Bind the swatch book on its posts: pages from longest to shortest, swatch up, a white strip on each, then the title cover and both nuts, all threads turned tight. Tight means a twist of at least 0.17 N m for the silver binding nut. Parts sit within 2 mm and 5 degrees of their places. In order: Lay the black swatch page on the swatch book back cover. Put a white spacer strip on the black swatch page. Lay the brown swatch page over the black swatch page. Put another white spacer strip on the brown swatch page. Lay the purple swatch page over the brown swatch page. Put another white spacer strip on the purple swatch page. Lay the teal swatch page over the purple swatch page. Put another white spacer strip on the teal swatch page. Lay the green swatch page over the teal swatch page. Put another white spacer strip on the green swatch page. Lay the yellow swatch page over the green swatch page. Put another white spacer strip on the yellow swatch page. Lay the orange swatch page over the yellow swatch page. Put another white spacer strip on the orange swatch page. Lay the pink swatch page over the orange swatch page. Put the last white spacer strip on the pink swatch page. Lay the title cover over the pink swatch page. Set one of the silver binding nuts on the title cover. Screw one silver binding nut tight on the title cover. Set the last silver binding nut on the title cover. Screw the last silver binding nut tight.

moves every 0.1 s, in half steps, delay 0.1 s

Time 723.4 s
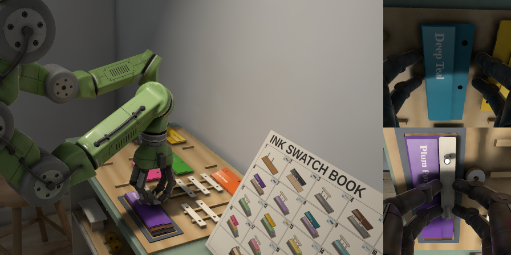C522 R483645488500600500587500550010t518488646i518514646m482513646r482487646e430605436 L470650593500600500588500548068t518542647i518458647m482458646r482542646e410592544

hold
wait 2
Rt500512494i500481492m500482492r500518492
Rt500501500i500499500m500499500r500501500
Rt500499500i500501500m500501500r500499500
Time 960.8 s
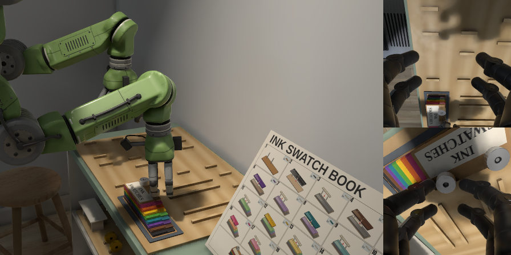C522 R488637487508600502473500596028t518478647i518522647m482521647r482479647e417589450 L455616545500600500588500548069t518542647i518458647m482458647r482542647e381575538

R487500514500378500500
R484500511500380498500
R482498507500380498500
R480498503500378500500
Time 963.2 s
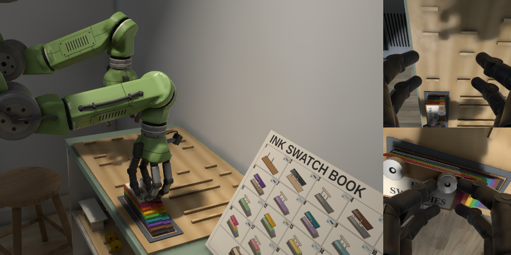C522 R480638482494600495567500426021t518482647i518519647m482517647r482484647e416577449 L455616545500600500588500548069t518542647i518458647m482458647r482542647e381575538

R492500512500592498500t500509496i500484493m500487494r500513494
R491500516500612500500t500513494i500480491m500484492r500517492e500508500 Le500502500
R495498518502620500500
R497498518502622500500t500514495i500480492m500491497
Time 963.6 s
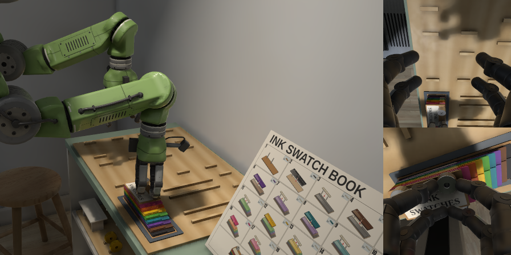C522 R479638486492600500499500400018t518483646i518517646m482506642r482494642e416579449 L455616545500600500588500548069t518542647i518458647m482458647r482542647e381575538

R503498518500622500500m500492497r500508497
R507498516500622500500t500513495
R509498514500622500500
R512498512500622500500
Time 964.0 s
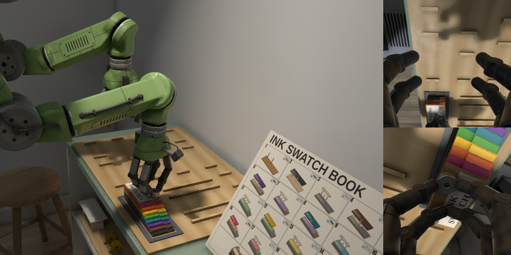C522 R481638489495600506423500436017t518483646i518517646m482506642r482494643e416583450 L455616545500600500588500548069t518542647i518458647m482458647r482542647e381575538

R514498509500622500500
R516498505500622498500
R516498501500624498500
R516498497502624500500
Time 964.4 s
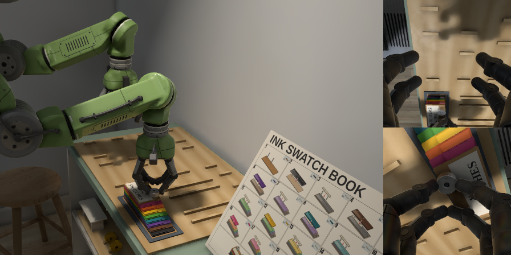C522 R485638490502600507402501519017t518483646i518517646m482506642r482494643e416587450 L455616545500600500588500548069t518542647i518458647m482458647r482542647e381575538

R514498493502622500500
R512498488500622500500
R509498486500624500500
R507498484500624500500
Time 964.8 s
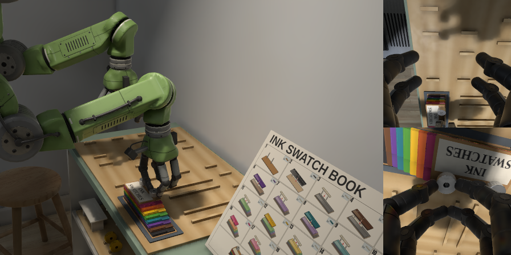C522 R488638488507600504451500587017t518483646i518517646m482506642r482494643e416589450 L455616545500600500588500548069t518542647i518458647m482458647r482542647e381575538

R503498482500622500500
R499498482500622500500
R495498484500622500500
R491498484500624500500
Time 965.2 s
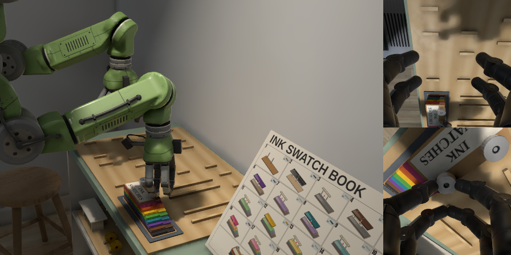C522 R488638484508600497536500593017t518483646i518516646m482506642r482494643e417590450 L455616545500600500588500548069t518542647i518458647m482458647r482542647e381575538

R487498485500624500500
R486498487500612500500
R490498494500570500500
hold
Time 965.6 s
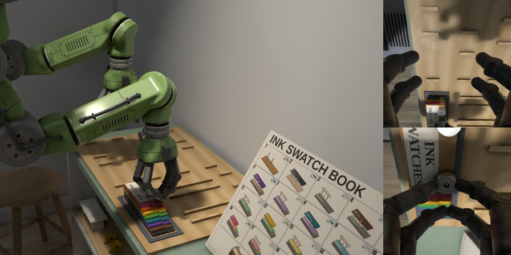C522 R486638481504600493589500545017t518483646i518517646m482506642r482494643e417591450 L455616545500600500588500548069t518542647i518458647m482458647r482542647e381575538

hold
R498498500
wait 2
Ri499482493
Rt500507498i500491497m500496499r500504499
Rt500499500i500499500m500500501r500500501
Ri500501500m500501500r500499500
Rt500498500i500501500m500501500r500498500
Rt500498499i500502499m500502499r500498499
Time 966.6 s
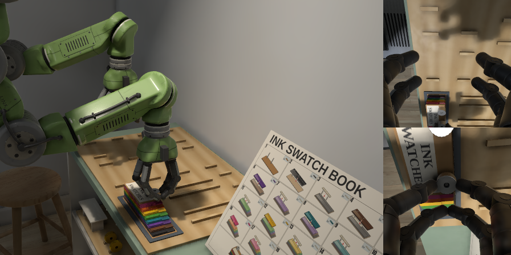C522 R486638481504600493590500544022t518481647i518519647m482508643r482493643e417591450 L455616545500600500588500548069t518542647i518458647m482458647r482542647e381575538

Rt500497500i500503500m500503500r500497500
Ri500503500m500503500r500497500
Rt500499500i500502500m500507501r500492501
Rm500509502r500491502
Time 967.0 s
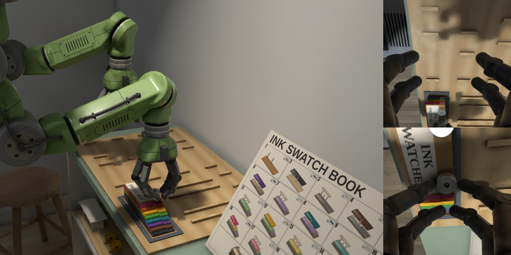C522 R486638481504600493590500544027t518478646i518521647m482511643r482489643e417591450 L455616545500600500588500548069t518542647i518458647m482458647r482542647e381575538

Rm500509503r500491503
R500498502500484500500r500494502
R504498504500456500500m500504501r500496501
R508496506500426500500m500502501
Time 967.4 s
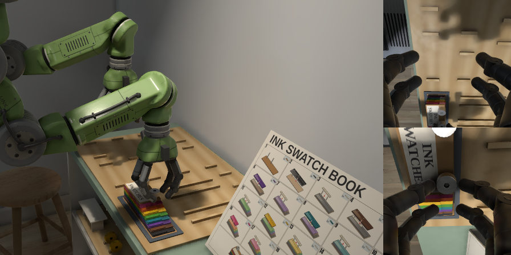C522 R487638482505600493583500556027t518479646i518522646m482520646r482480646e417591450 L455616545500600500588500548069t518542647i518458647m482458647r482542647e381575538

R508496510500404500500
R505496514500392500500
R503498516500386500500m500501500
R501498516500386500500
